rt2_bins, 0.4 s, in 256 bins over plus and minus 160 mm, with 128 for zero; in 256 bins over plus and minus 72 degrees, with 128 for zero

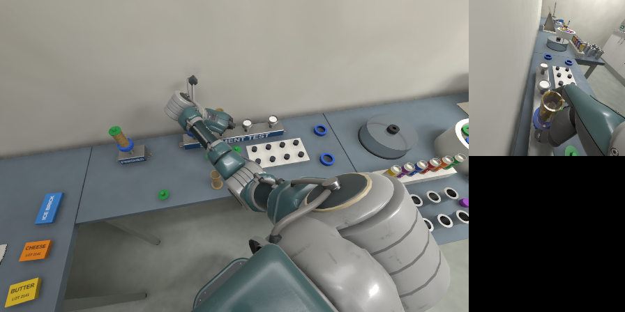R 561 -338 96, 29 -30 -91, -73 -68 -1, 48, tips 15 11 124, 24 73 125, 6 75 125, -10 43 56, -22 42 51. Base. Head -38 58. Camera 108 -46 709, 42 -33 -85, -62 -78 0

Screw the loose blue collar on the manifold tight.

0 128 127 128 127 128 181 110 127 123 128 128 132 128 128 132 128 128 128 128 128 128 128 128 128 128 128 128
